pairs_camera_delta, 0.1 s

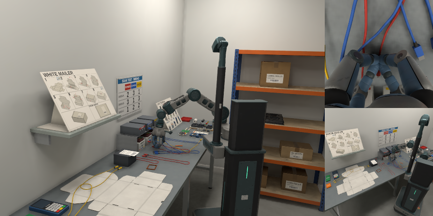R -40 298 2110, -11 97 23, -91 -1 -42, 2, tips 0 -11 156, 11 0 156, 0 10 156, -10 0 156. Base. Camera 731, 3 -98 -20

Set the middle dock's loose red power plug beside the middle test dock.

position x=+0 y=+0 z=+0 grip=+15 thumb thumb_x=+0 thumb_y=-7 thumb_z=+2 index index_x=+7 index_y=+0 index_z=+1 middle middle_x=+0 middle_y=+9 middle_z=+1 ring ring_x=-8 ring_y=+0 ring_z=+1 | base forward=+0 left=+0 turn_left=+0.0
